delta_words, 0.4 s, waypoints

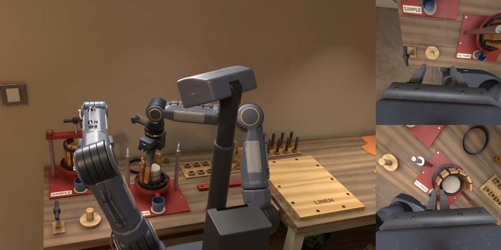R -84 806 1237, -9 99 5, 46 0 89, 7. L -252 777 1116, 0 100 0, 96 0 30, 62. Base. Camera 988, 3 46 89, 100 -7 0

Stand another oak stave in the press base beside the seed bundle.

R right 1 down 5 near 1 close 7 L right 1 tipaway 0 B500500500
